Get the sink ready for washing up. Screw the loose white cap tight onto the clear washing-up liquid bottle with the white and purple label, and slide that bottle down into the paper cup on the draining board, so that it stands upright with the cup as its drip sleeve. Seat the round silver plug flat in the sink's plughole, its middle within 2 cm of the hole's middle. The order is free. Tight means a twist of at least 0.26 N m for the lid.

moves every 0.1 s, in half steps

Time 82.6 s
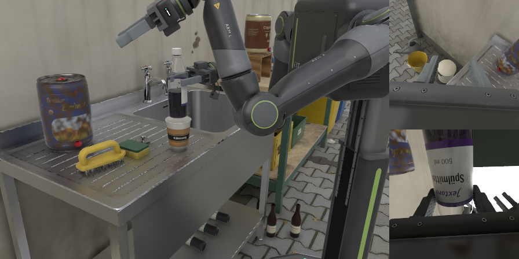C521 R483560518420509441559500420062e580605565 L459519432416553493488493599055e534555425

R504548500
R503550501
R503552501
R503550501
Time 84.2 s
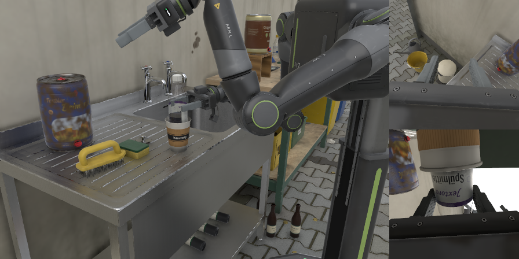C521 R484580518420508441559501419062e594605563 L459519432416553493488493599055e534555425

hold
hold
hold
R505498502
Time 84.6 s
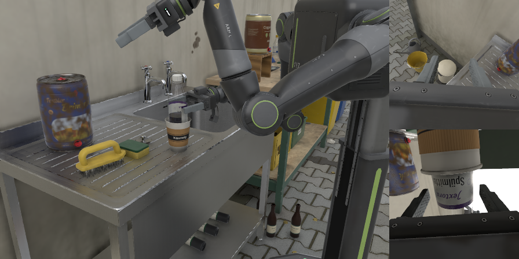C521 R483581518420509441559500419090e594605563 L459519432416553493488493599055e534555425

R510494506
R517490511
R529484521
R540478529500498500500
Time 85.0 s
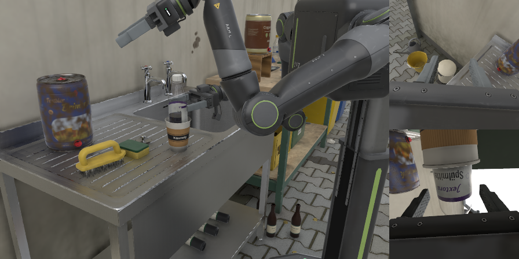C521 R487579521420509441559500419090e597605566 L459519432416553493488493599055e534555425

R541482535505494497500
R534490539511490495500
R517502538516486492500
R501512538520482490460
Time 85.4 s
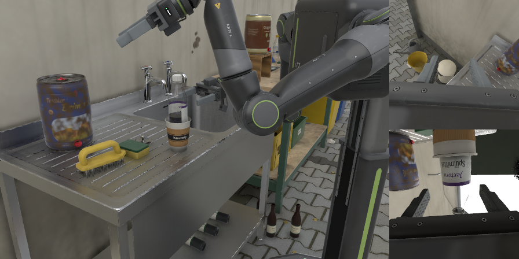C521 R494577529425517437565504424090e596602586 L460518432416553493488493599055e534555425

R490518537523480488460
R483522536525480487460
R475522535526482485500
R470520533528482484468
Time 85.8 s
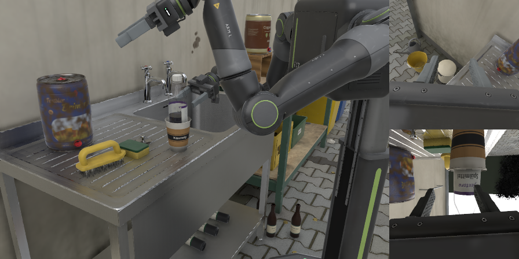C521 R490582536436534431575509434070e582592609 L459519432416553493488493599055e534555425

R462520531528484484500
R455520530528484484500
R450522526527484482500
R447524520527484482500
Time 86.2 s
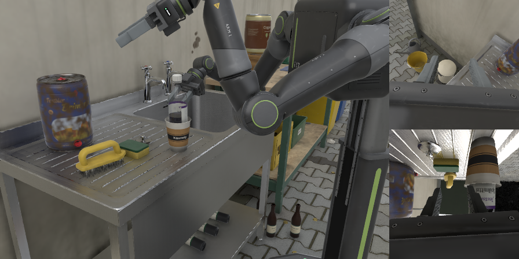C521 R479587544452558434585511448045e564584614 L459518432416553493488493599055e534555425

R444528513527482482500
R441530503525482483500
R439532495524484481500
R440532488526484480500
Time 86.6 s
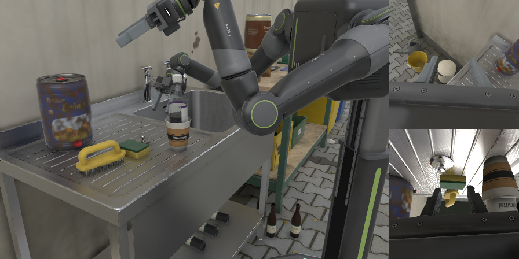C521 R465594546470575441592507462045e545583603 L459519432416553493488493599055e534555425

R445530485525486483500
R456524484520488485500
R470516490515492490500
R484508495508496494500
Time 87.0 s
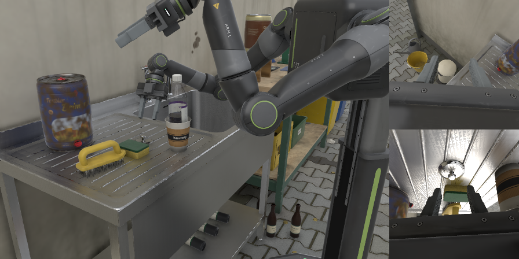C521 R455600543485586451596501472045e530579588 L459519432416553493488493599055e534555425

R494502496504498498500
hold
hold
hold
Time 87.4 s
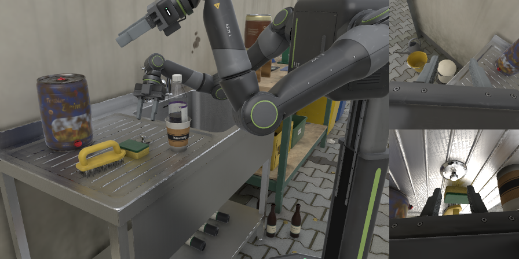C521 R454600542486586452596500473045e528579586 L459518432416553493488493599055e534555425

R502508495
R501518488
R496530479
R495540473
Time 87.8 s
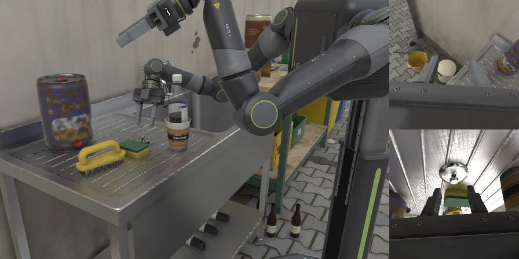C521 R453606539486586452596500473045e529580584 L459518432416553493488493599055e534555425

R495544473
R495540478 L504498498
R497528481
R500520487
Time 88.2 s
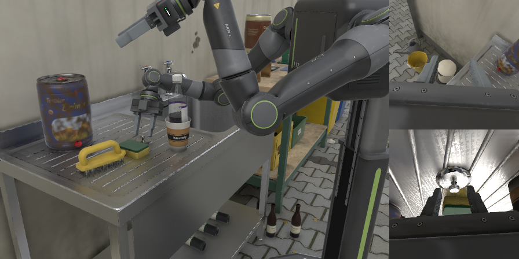C521 R452614535486587452596500473045e530582578 L459519432416553493488493599055e534555425

R500512491
R502506495
R501502497
hold
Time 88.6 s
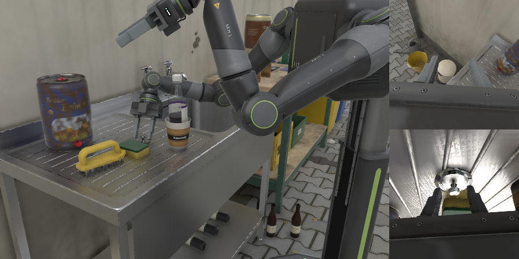C521 R451616534486586452596500473045e530583576 L459518432416553493488493599055e534555425

hold
R503496501500500500469
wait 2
R504498498
hold
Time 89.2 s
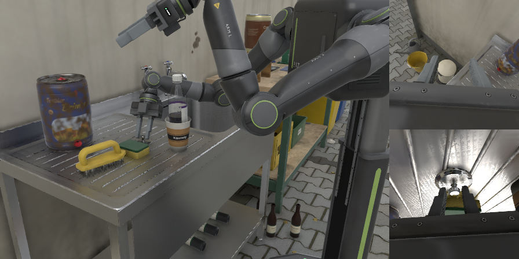C521 R451616534486586452596500473020e530583577 L459518432416553493488493599055e534555425

hold
hold
R502498499500500500494
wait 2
R503490501
R505482504
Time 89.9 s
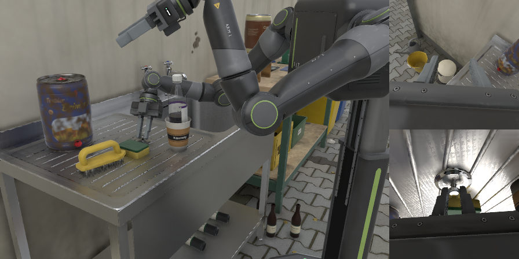C521 R451615534486586452596500473019e530583577 L459518432416553493488493599055e534555425

R508470516500504500500
R514464531502508499500
R523462553502514499500
R530464577500518500500
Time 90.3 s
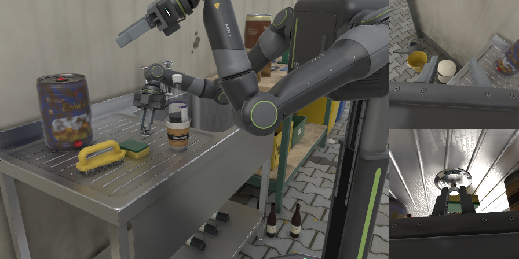C521 R454608541483587454594500466019e531582584 L459519432416553493488493599055e534555425

R538472591500522500500
R543480597502524499500
R544486599504524498500
R544492599504524498500
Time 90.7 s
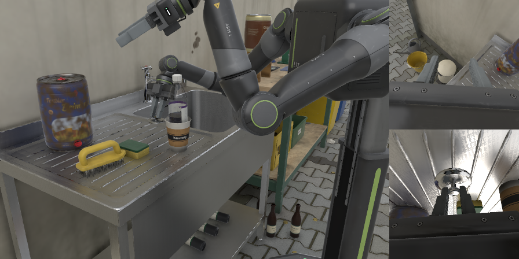C521 R462604562476588459587500450019e542580605 L459518432416553493488493599055e534555425

R544498599503526501500
R544504599503526501500
R546512598504526498500
R545520596504528498500
